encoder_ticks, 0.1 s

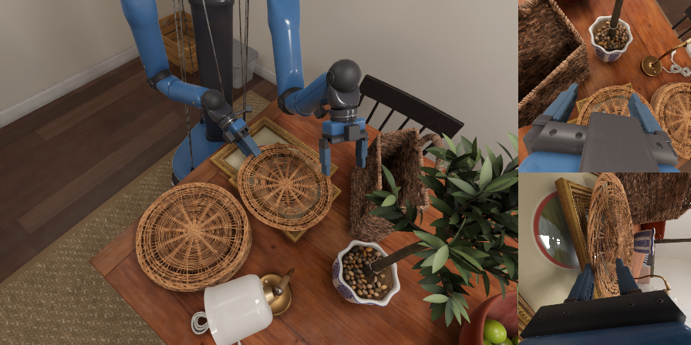R joints -42 -7 119 0 -52 90, 451 114 77, 65 58 -49, 37 33 87, 40. L joints 11 33 115 0 -111 0, 635 320 256, 60 11 -79, 19 -98 0, 94. Torso joints 551. Camera 986 5 812, -52 14 -84, 12 99 9
1575,1972,3406,2051,1453,3070,40,2171,2428,3359,2051,788,2049,94,551

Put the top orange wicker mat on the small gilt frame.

1576,2018,3419,2050,1293,3070,40,2171,2428,3359,2051,788,2049,94,551
